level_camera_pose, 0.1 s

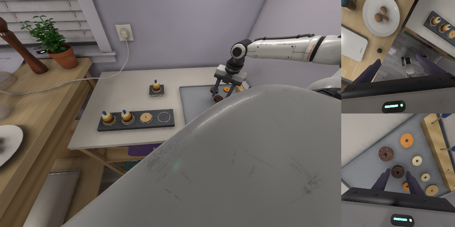R 279 480 483, 0 100 0, 81 0 -58, 59. L -419 197 30, 0 100 0, 74 0 67, 128. Base. Head -42 53. Camera 514, 0 80 60, 100 0 0
R570620371500600500581500442059 L395549257500600500574500567128 B500500500 E500500

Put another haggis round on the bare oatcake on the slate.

R570623371500600500581500442059 E501500
